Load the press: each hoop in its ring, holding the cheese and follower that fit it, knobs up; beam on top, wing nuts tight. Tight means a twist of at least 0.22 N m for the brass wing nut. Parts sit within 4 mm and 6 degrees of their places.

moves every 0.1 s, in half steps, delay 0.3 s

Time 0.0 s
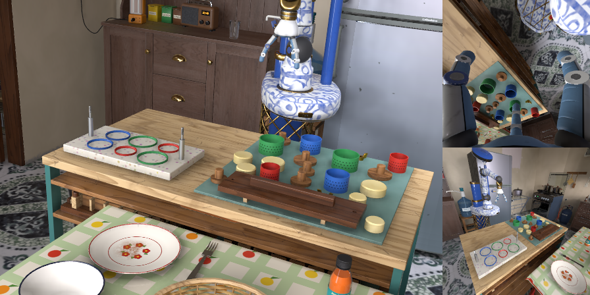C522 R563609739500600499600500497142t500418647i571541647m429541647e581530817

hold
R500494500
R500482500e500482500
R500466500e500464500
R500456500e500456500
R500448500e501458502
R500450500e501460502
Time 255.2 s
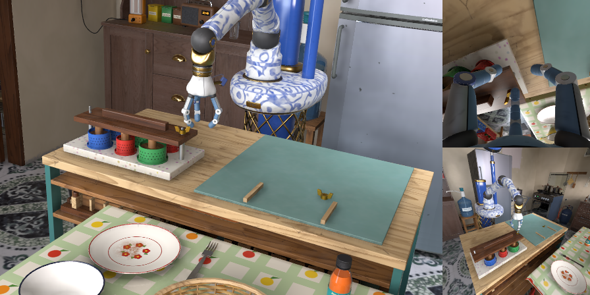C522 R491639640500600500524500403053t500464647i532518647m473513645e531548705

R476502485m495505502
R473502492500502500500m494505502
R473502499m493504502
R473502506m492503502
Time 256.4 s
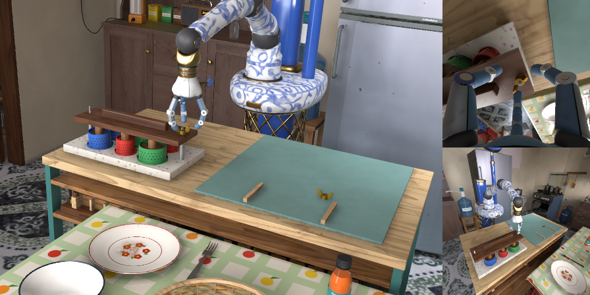C522 R480640637500600500523500403060t500464647i532518647m466523647e524555703

Rm501495499
Rm502495499
Rm502495499
Rm503495499
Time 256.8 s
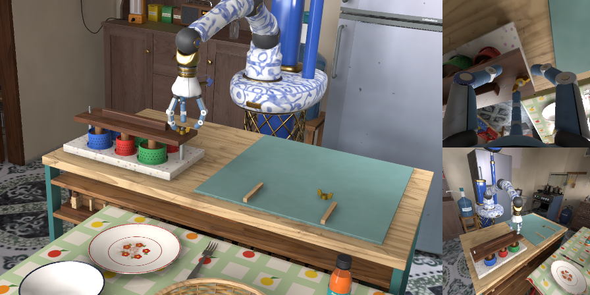C522 R480640637500600500523500403059t500464647i532518647m465520647e524555703

hold
Rm504496499
R502498503
R501498512m504497499
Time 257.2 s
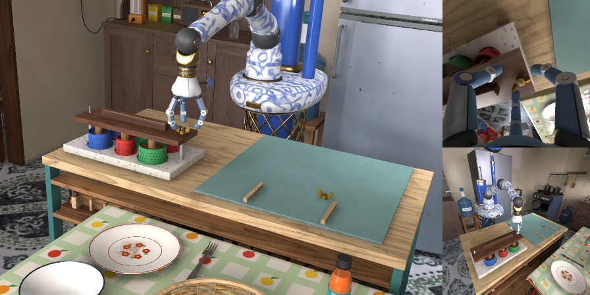C522 R480640637500600500523500403058t500464647i532518647m466518647e524555703

R500498522
R505498525m505497499
R511498524
R517500522
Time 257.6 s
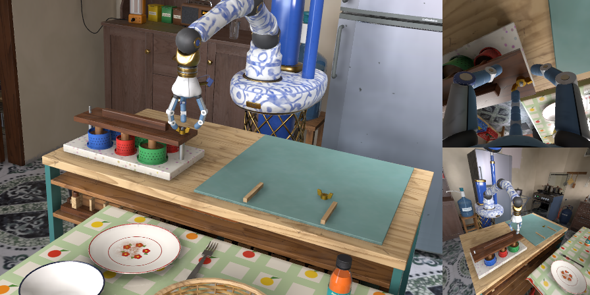C522 R480640638500600500523500403058t500464647i532518647m467517647e524554703

R521500517
R526498509
R528498503
R525500495m505499499
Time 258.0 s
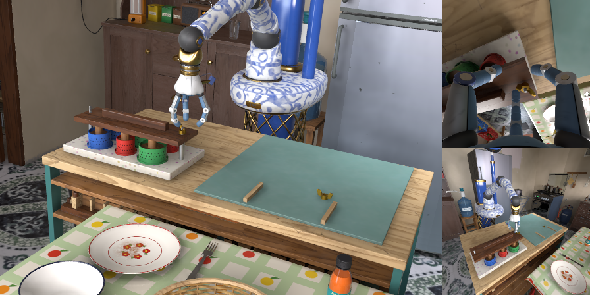C522 R482640643500600500523500403057t500464647i532518647m468517647e526548706

R524500489m504501499
R521500481
R516500477m502504500
R509500474
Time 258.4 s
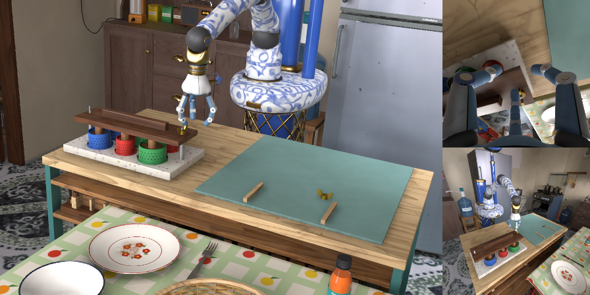C522 R488639644500600500523500403055t500464647i532518647m469514646e530546707

R502502474m500505501
R495502475m499505501
R489502476m498505501
R484500480m497506501
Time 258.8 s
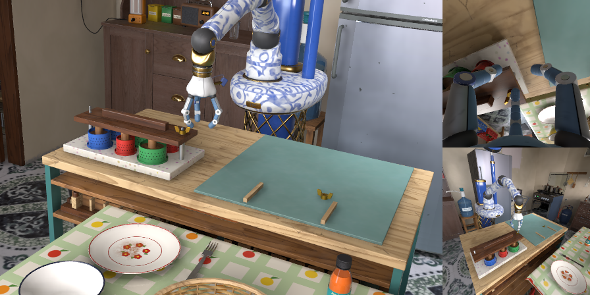C522 R491639640500600500523500403054t500464647i532518647m472515645e531548705

R479502483m496505502
R474502491m495505502
R472502497m494504502
R473500506m494503501
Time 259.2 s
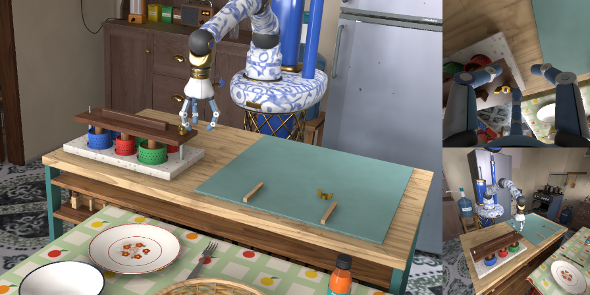C522 R489639635500600500523500403054t500464647i532518647m473517646e528554702

R476500511m493502501
R478500517
R483500521e502490506
R490500524m495498500
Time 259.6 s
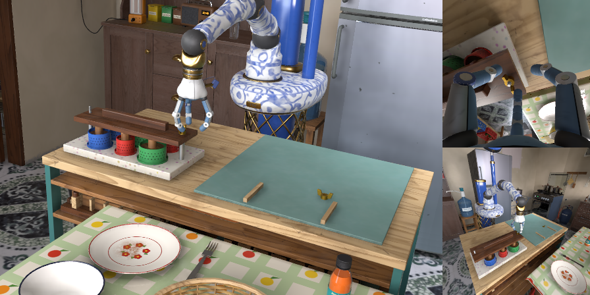C522 R484640634500600500523500403056t500464647i532518647m472521647e524557701

R496500527
R502500528m498495500
R510498525m500494500
R517498522m501492500
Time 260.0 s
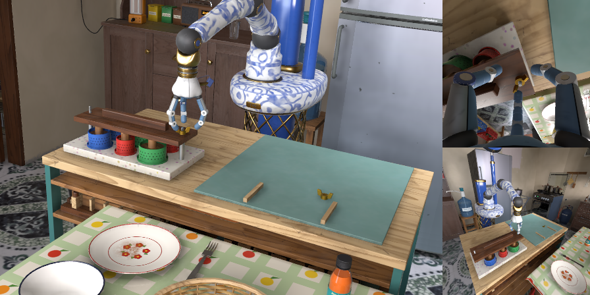C522 R480640638500600500523500403060t500464647i532518647m467524647e524555703

R521500517m503492499
R524500510m505493499
R527500504m507495499
R527500497m508496499
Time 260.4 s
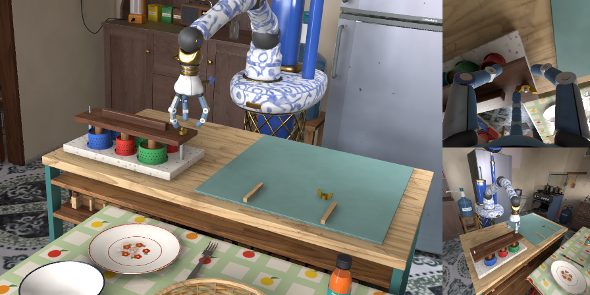C522 R482640643500600500523500403061t500464647i532518647m463521648e526549706

R527498489m508497498
R523500484m507498498
R518500480
R510500476m504501500
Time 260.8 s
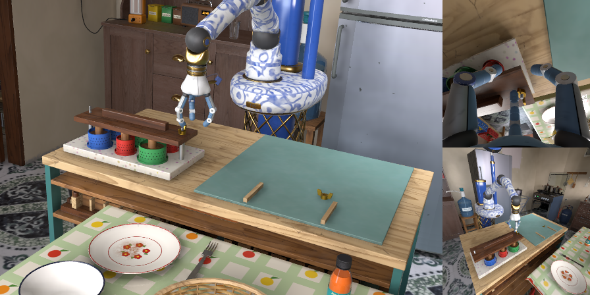C522 R487640644500600500523500403058t500464647i532518647m465515647e530546706

R504500473m502503500
R497500473m500505501
R490502475m499507501
R483502478m498508502
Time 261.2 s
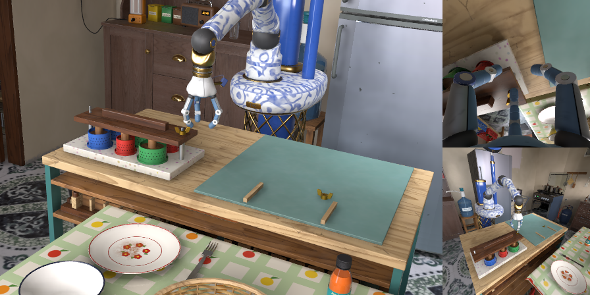C522 R491640640500600500523500403053t500464647i532518647m471511645e531548705

R477502484m497508502
R476502490m495508502
R473502496m494507502
R472500502m493506502
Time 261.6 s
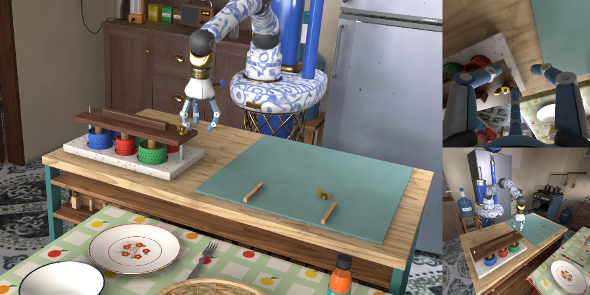C522 R490640635500600500523500403052t500464647i532518647m474514645e529554702

R476500507m492504501
R484500506
hold
R498500501
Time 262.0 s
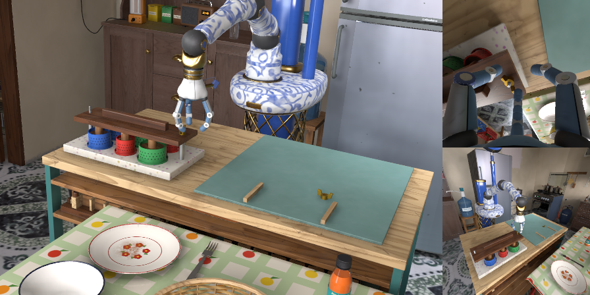C522 R484640634500600500523500403056t500464647i532518647m473521646e525557701

Rm496498501
R498500504
R492500510m497496501
R488500518m498495500
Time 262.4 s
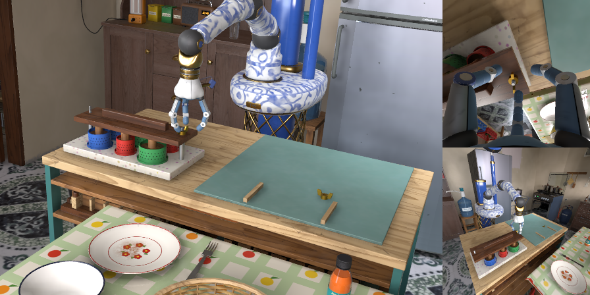C522 R482640634500600500523500403059t500464647i532518647m469524647e524557701

R490500524m498494500
R493500526m499494499
R501500526m499494499
R508500526m500494499
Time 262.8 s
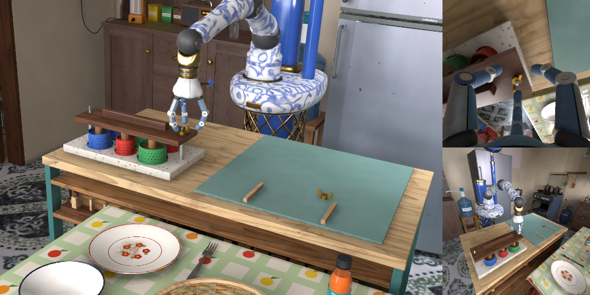C522 R481640636500600500523500403059t500464647i532518647m467522647e523556702

R516500523m502494499
R522498519m503495499
R525500512m505496499e524484503
R526500507m506497499
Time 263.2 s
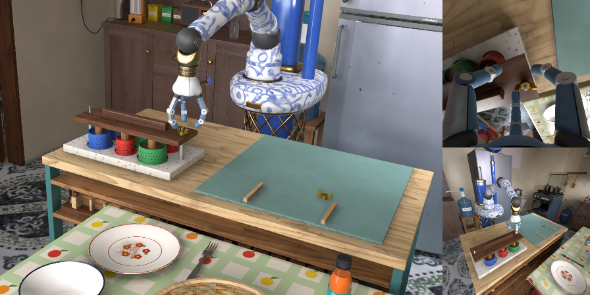C522 R481640642500600500523500403059t500464647i532518647m465519647e525550705

R527500497
R525500490m506498500
R522500485m506499500
R518500480
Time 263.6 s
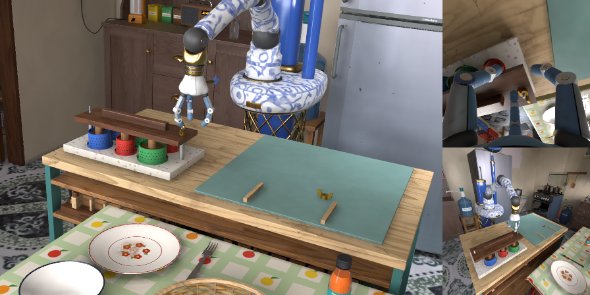C522 R486640645500600500523500403058t500464647i532518647m465515647e529546706

R513500477m505502500
R507500474
R499500474m502505500
R492500474m501506500
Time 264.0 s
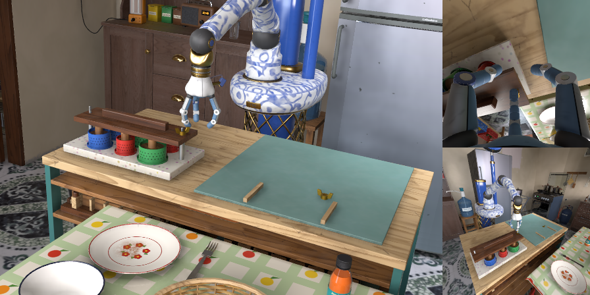C522 R490640642500600500523500403055t500464647i532518647m469512646e531547705

R484500477m499508500
R480502482
R475502488m496507501
R472502495m494506501
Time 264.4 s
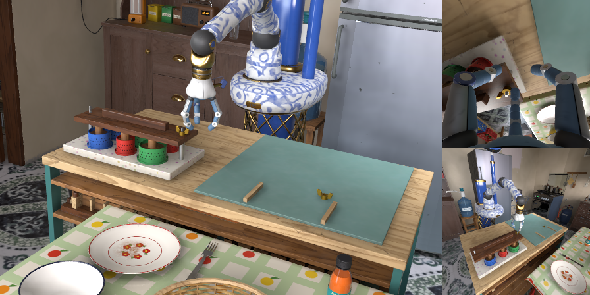C522 R491640636500600500523500403053t500464647i532518647m473513646e530552703

R472500502m493505502
R474500508m492504502
R478500515
R480500521m494501501
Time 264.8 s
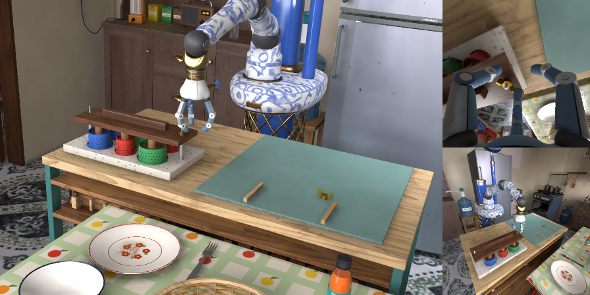C522 R486640633500600500523500403054t500464647i532518647m474519645e526557701

R487500523
R492500524
R499500527m496497500
R506502527m496493500
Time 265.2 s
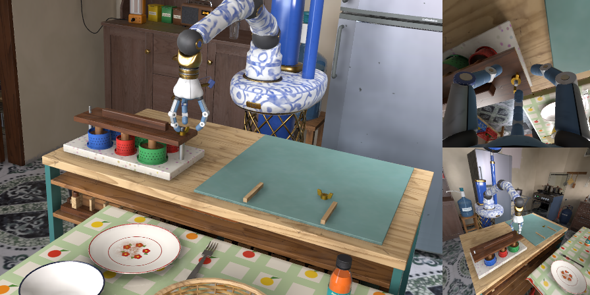C522 R481640636500600500523500403058t500464647i532518647m470524647e524556702

R512502525m498489500
R518502524m501487500
R524502518502502499500m505484499
R528502513m510481499
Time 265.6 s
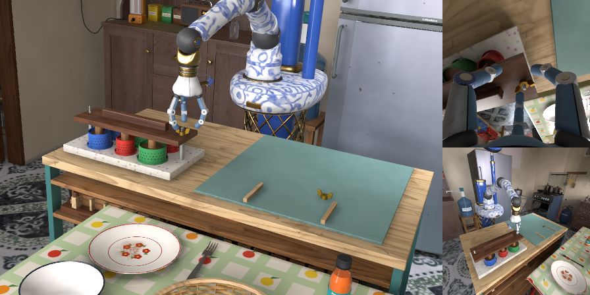C522 R481640641500600499523500403063t500464647i532518647m465529647e525551705

R529504507m516479498
R530502501m522477497
R523494502m526478496
R514482503m532478494
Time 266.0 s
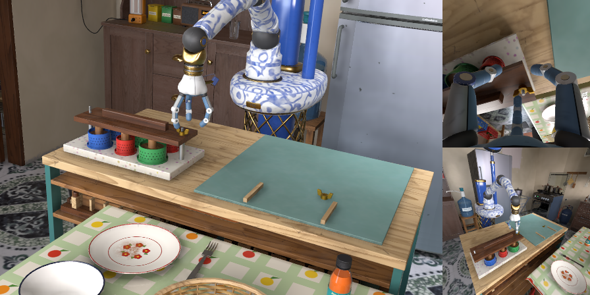C522 R485640643499600499523499403071t500464647i532518647m452530647e528546707

R511474505m535477492
R508472504m523490494
R500484500m499508502
Rm490514505
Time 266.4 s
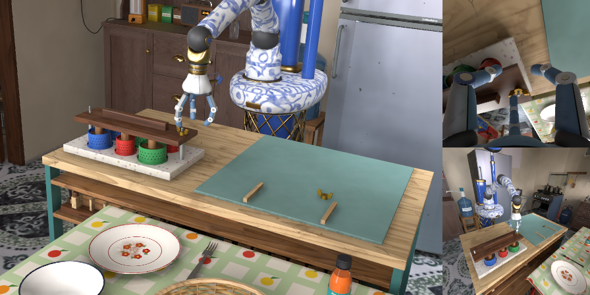C522 R488638643499600500523500403063t500464647i532518647m458517648e530545707

R500496500
Rm493506502
hold
hold
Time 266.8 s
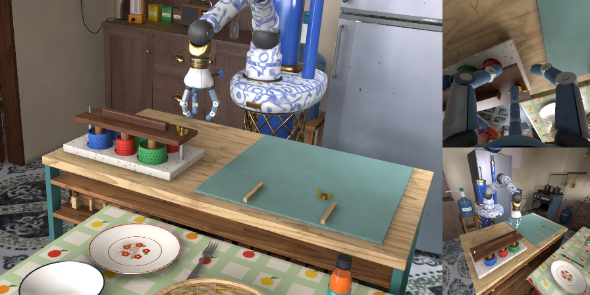C522 R489634644500600500523500403051t500464647i532518647m476512645e530544708

hold
R499500498500492500500t500503500i498499500m503499500e504504495
R496500498500482500500t500509500i493496500m505498500
R495500496500474500500t500511500i490494500
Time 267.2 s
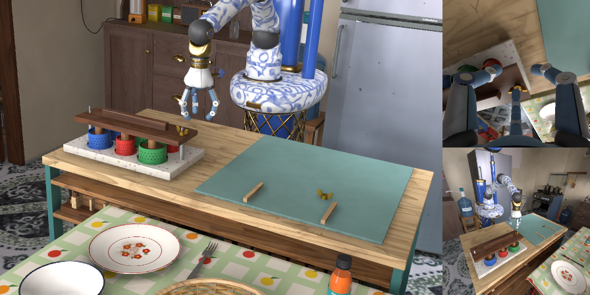C522 R489634644500600500523500403056t500464647i532518647m469517647e530544708

R494500494500468500500t500506500i494497500m505497500
R494500494500462500500t500504500i496497500m505497500
R493500493500458500500i499499500m501499500
R491500494500458500500t500505498i495497498m505497498
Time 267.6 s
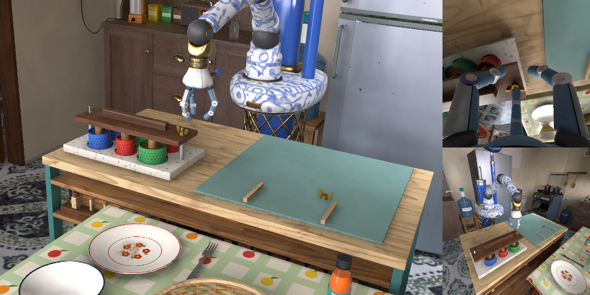C522 R488634643500600500537500407042t500473647i525515647m473516647e530544708

R492502496500458500500t500501500i498499500m502499500
R492500496500456500500
R491500494500456500500
R491500494499458498500t500499500
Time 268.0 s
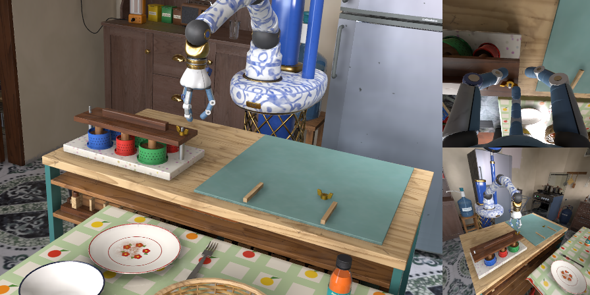C522 R486634641500600500564500424034t500476646i522512646m477513646e527546707

R491500494499458498500
R491500494500456500500
R491500494500456500500
R494502494500458500500
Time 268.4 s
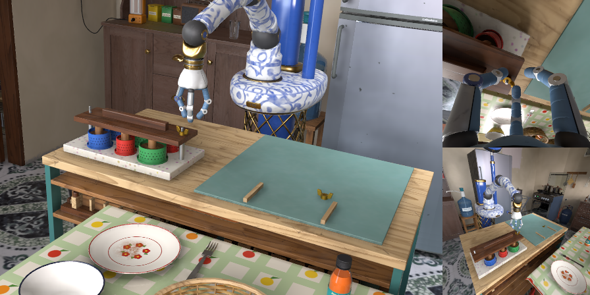C522 R484634640500600500586500449034t500475647i522512647m478513647e523547708

R492500496500458500500
R493500493500458500500
R491500494500458500500
R491500494500456500500
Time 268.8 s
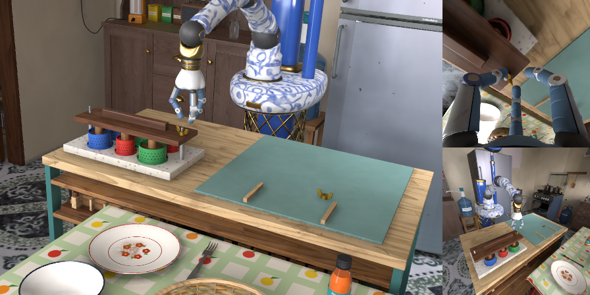C522 R483635639500600500598500480034t500475647i522512647m478513647e520549708

R491500494500456500500e493510497
R491500494499458498500e495510496
R493500493499458498500e492510498
R492502496500460500500e488510501
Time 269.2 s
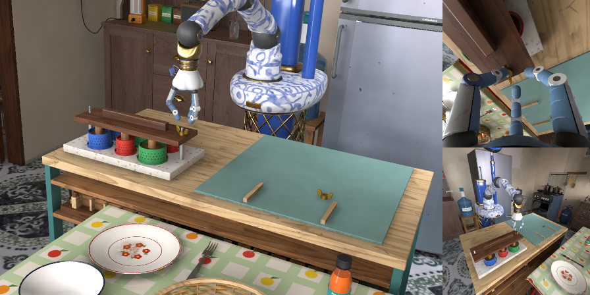C522 R481634637500600500599500514034t500475647i522512647m478513647e517551707

R492504496498464501500
R495510496500472500500
R495516496500482500500
R498524497500492500500
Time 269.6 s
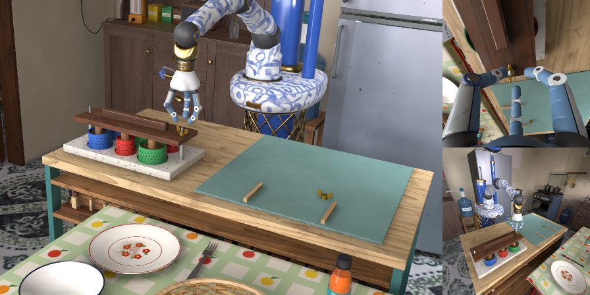C522 R479635636500600500590500544034t500475647i522512647m478513647e515554707

R500526500
R500516500
hold
hold
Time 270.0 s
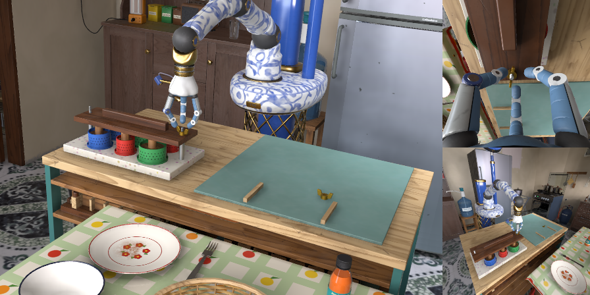C522 R478639635500600500584500554034t500475647i522512647m478513647e514556706

hold
R503500501498514501500
R504500502498528501500
R506498501500534500500
R504500499500536500500
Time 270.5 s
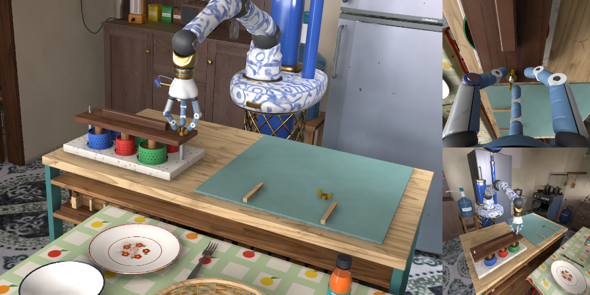C522 R478641635500600500584500554034t500475647i522512647m478513647e513557706

R503500501500538500500
R504498499500538500500
R503498498500536500500m499498500
R502500499500536500500
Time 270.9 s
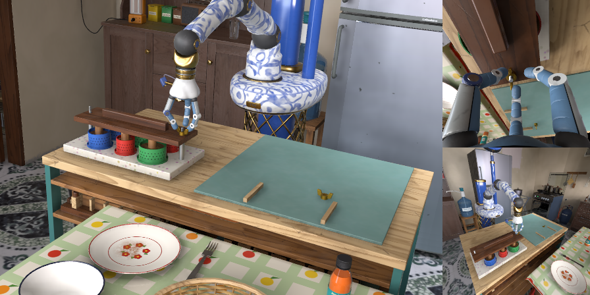C522 R479641635500600500595500532034t500475647i522512647m479513647e515556706

R503500501500536500500t500503499
R503500501500536500500m495497500
R503500501500528500500t500505499m494496501
R501500502500518500500m493496501
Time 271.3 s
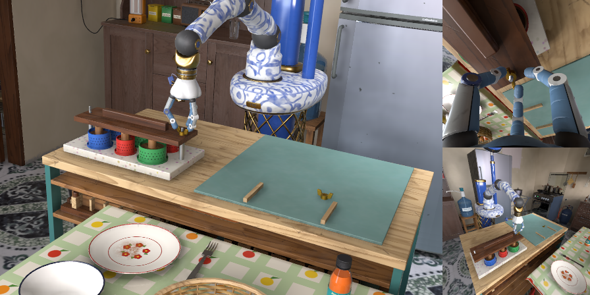C522 R480641635500600500600500505035t500472647i522512647m483516646e516556705

R500498500500498500500t500506499m492496502
Rt500507498m490495502
R499500503t500507498m490495502
Rt500507498m489494501
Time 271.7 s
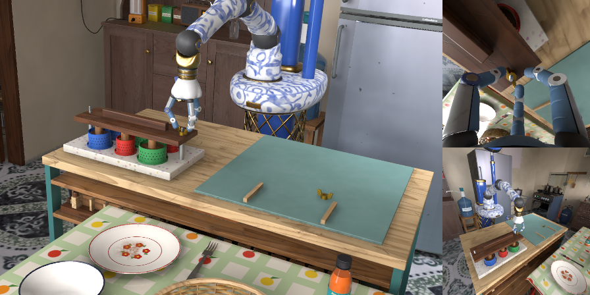C522 R480641634499600499599500485035t500472647i522512647m484517645e518556704

Rm489493501
Rt500508497m488493501
R501500502500490500500m488492502
R499502503502474499500m487492502
R497502502502468499500t500508497m487491502
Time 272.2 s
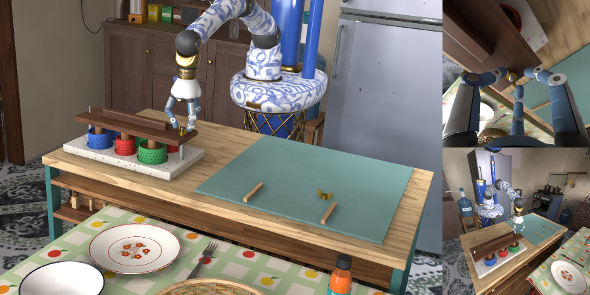C522 R480640635500600499599500489035t500473647i522512647m483517646e517556705

R496502501500466500500t500508497m488491501
R496500501500466500500m489492501
R496496501500466500500
R494494499500464500500
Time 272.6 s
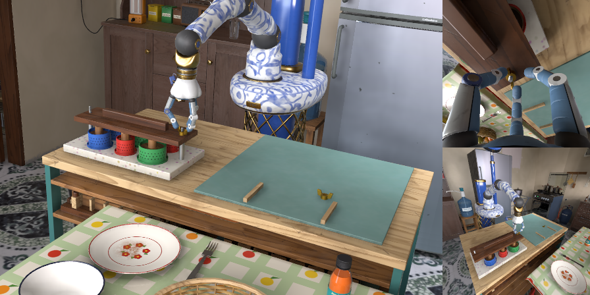C522 R480640635500600500600500506034t500475647i522512647m478514646e516556705

R494492499500464500500t500502499m494495500
R496482498500476500500t500498501m495495500
R499472498t500495502m499498500
R500470500t500495502m502499500
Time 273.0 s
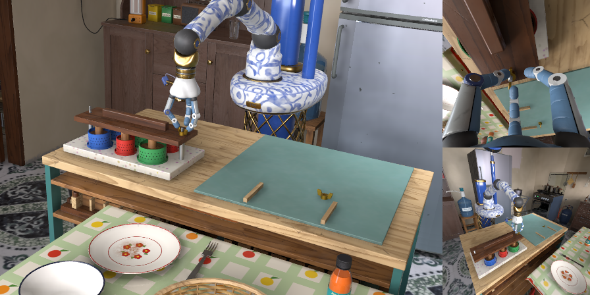C522 R479640636500600500594500533033t500480645i522512647m473509647e514556706

R500478500t500496501m507505500
R500486500m508506500
hold
R500496500
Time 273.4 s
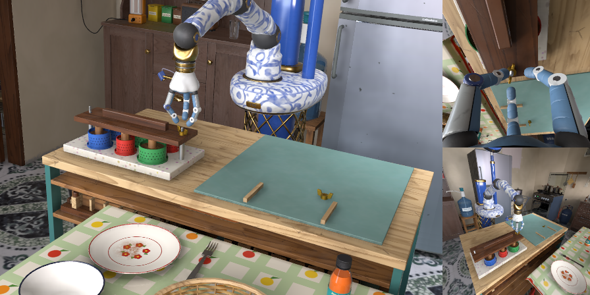C522 R479635636500600500590500543036t500477646i522512647m470506647e514554707

Rm502501499
hold
hold
R500490500t500498500i502501500m498501500
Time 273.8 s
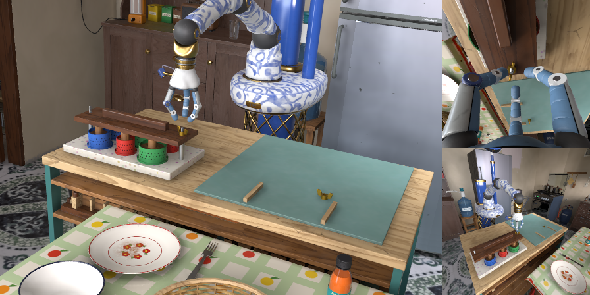C522 R479633636500600500590500543034t500475646i522512647m477512647e514554707

R500482500
R498486501
hold
hold
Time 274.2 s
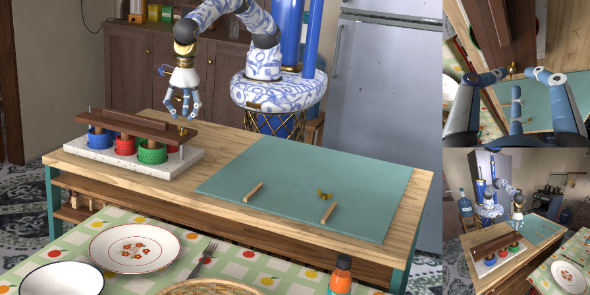C522 R479632635500600500590500543035t500474646i522513647m478513646e514554707

hold
B500502500
B500509500
B500519500
B500528500
